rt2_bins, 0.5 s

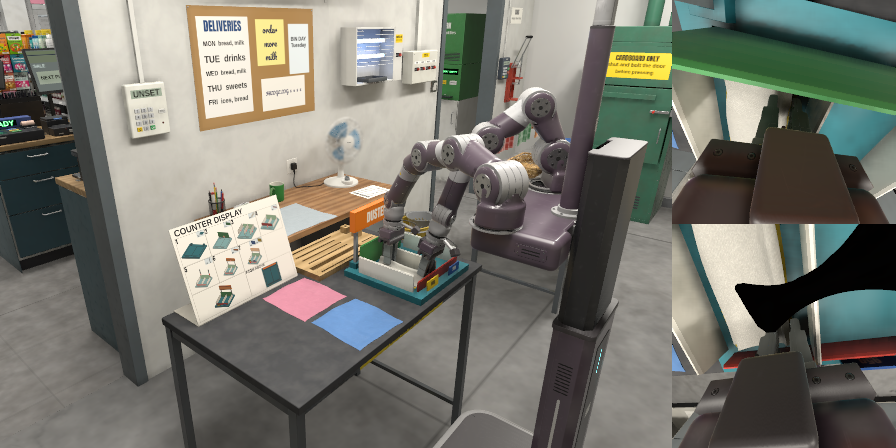R 370 -8 51, 23 7 -97, 1 -100 -7, 18. L 511 -7 52, 0 7 -100, 0 -100 -7, 18. Base. Camera -385 1319 832, 61 -70 -37, -76 -65 -1

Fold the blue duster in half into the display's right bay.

0 128 126 143 123 128 127 205 128 127 144 122 127 128 206 128 128 128
